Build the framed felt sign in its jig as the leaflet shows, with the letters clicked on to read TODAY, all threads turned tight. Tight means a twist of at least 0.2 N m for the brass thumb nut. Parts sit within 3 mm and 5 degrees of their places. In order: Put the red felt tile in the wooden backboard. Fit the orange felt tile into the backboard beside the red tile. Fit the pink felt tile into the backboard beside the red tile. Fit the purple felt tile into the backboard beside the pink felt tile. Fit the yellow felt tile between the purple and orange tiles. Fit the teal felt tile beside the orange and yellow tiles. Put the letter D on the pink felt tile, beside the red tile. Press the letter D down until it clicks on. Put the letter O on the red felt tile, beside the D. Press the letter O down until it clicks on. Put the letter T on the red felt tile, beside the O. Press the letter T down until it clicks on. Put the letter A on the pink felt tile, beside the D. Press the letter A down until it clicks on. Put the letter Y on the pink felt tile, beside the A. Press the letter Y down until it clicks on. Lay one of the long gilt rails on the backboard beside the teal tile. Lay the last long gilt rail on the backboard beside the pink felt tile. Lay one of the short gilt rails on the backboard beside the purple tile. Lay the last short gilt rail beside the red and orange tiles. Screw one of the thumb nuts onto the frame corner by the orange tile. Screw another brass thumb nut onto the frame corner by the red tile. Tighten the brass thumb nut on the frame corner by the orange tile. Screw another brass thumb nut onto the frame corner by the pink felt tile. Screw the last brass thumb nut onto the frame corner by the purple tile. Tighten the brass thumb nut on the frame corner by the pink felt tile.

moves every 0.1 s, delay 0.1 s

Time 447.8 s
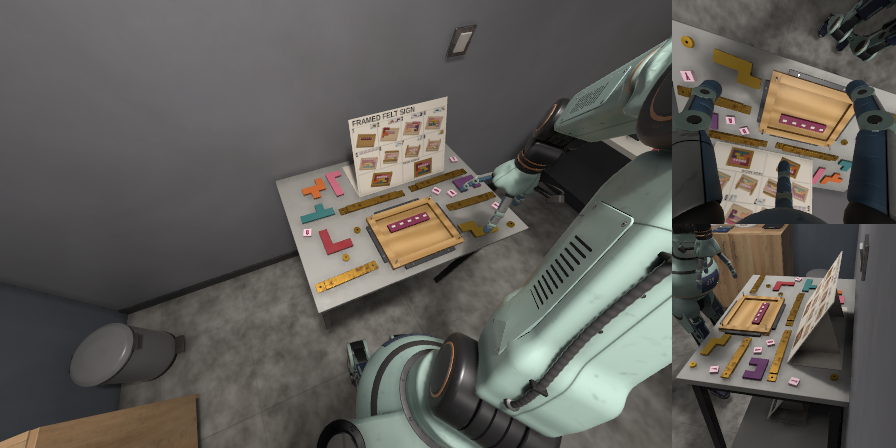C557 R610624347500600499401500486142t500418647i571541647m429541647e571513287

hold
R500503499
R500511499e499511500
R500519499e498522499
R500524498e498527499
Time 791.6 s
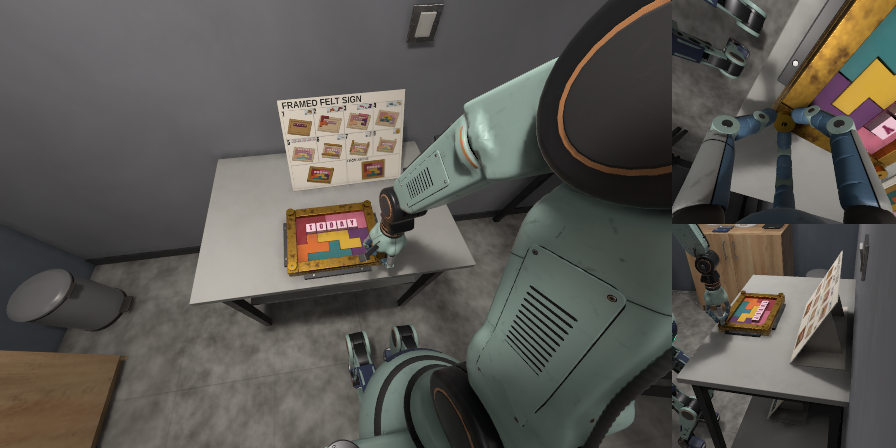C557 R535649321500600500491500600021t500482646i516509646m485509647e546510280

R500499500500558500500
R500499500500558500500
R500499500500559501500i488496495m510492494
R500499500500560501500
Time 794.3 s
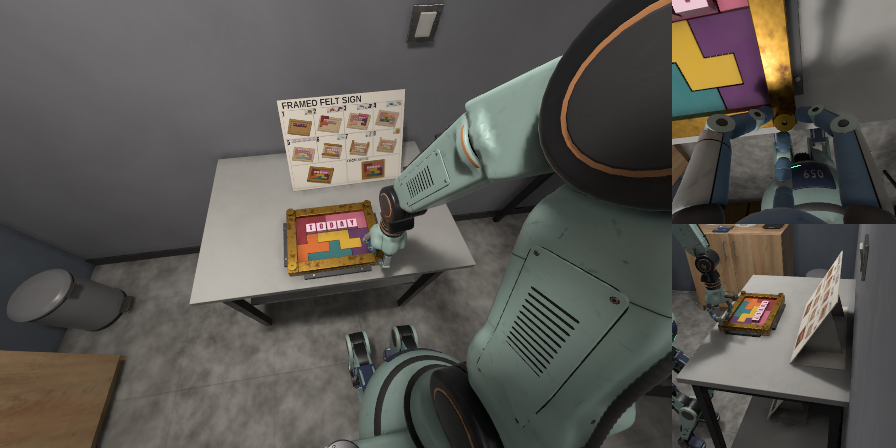C557 R535648321500600500591500459030t500477647i520512647m480511647e546510279

R500500500500441500500
R500500500500441500500
R500500500500441499500
R500500500500441499500
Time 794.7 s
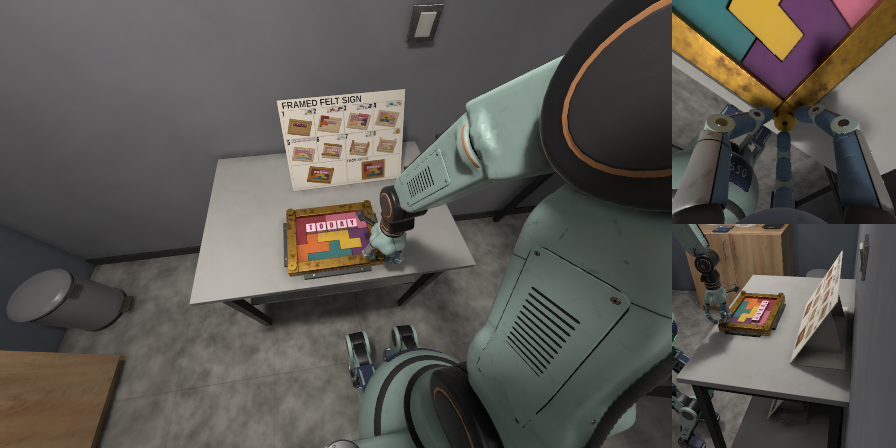C557 R535648321500600500590500544031t500477647i520512647m480511647e546510279

R500500500500440500500
R500500500500441500500
R500500500500442500500
R500500500500441500500
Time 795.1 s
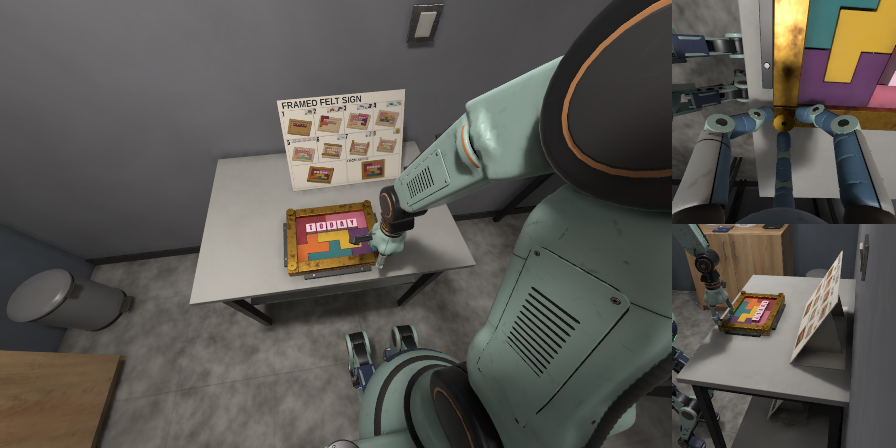C557 R535648321500600500522500598031t500477647i520512647m480511647e546510279

R500500500500440499500
R500500500500441499500
R500500500500442500500
R501500500500441500500
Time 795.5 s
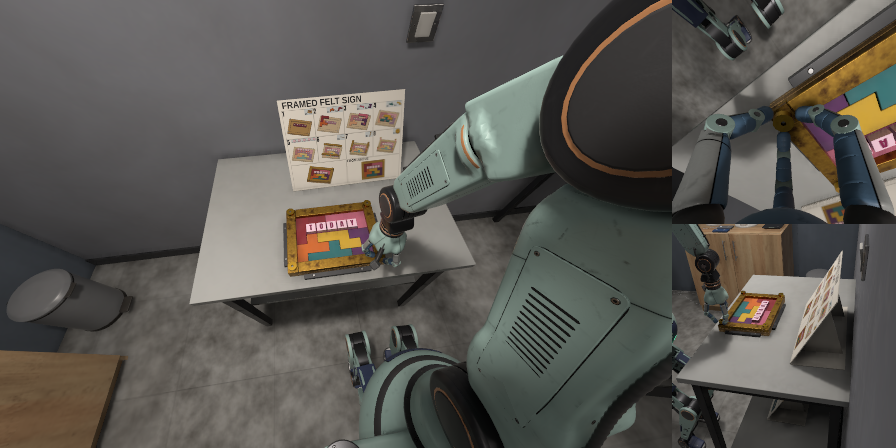C557 R535648321500600500438500578031t500477647i520512647m480511647e546510279

R500500500500441500500
R500500500500441499500
R500500500501441499500
R500500500500441500500
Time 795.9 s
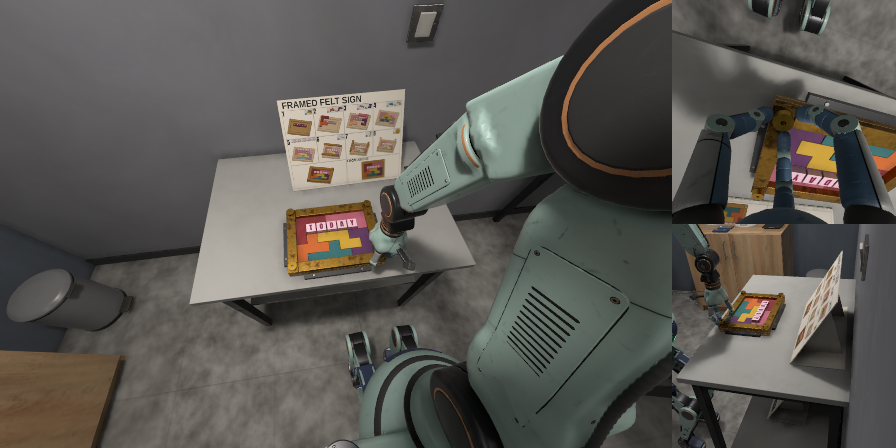C557 R535648321500600500401500488031t500477647i520512647m480511647e546510279

R500500500500442500500
R500500500500442500500
R500500500500441499500
R500501500501441499500
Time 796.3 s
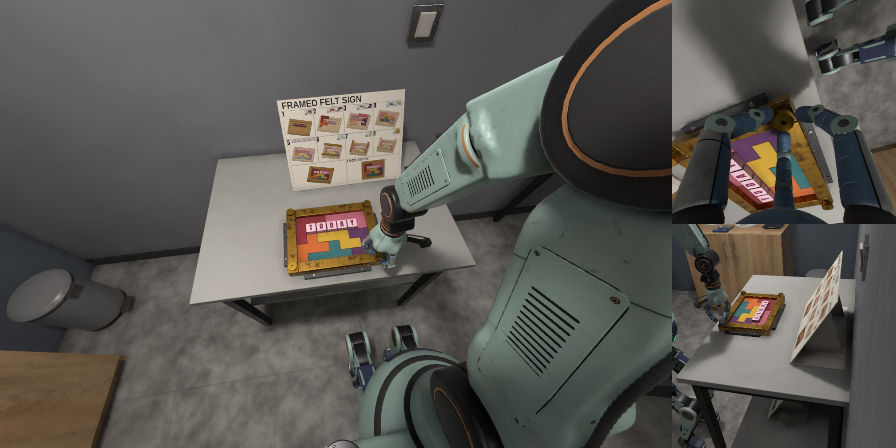C557 R535648321500600500438500422031t500477647i520512647m480511647e546510279

R500501500501446500500
R500500500500466500500
R500500500500488500500
R500500500500498500500
